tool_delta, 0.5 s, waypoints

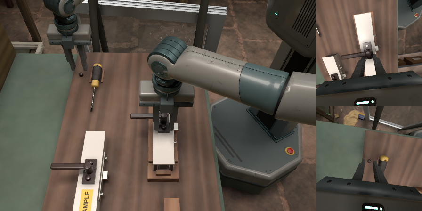R -265 728 705, 0 100 0, 100 0 1, 30. L 32 667 424, 0 100 0, 100 0 1, 30. Base. Camera 790, 2 80 59, 100 -2 0

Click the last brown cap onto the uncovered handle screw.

R500500529 L500500501500500500500 B500500500
